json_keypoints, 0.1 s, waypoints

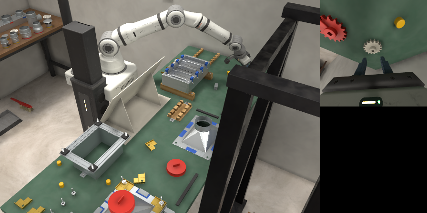R 501 -679 64, 40 -31 -87, 61 79 0, 40. Base. Camera -1077 -1043 1051, 65 41 -64, 52 -85 -1
{"arm": {"points": [453.8, -642.2, 167.4, 482.7, -703.0, 63.6, 519.7, -655.1, 63.5]}, "base": [0.0, 0.0, 0.000]}

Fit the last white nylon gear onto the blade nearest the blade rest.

{"arm": {"points": [454.2, -642.9, 162.5, 483.0, -703.6, 58.6, 520.0, -655.8, 58.5]}, "base": [-0.3, 0.0, 0.000]}
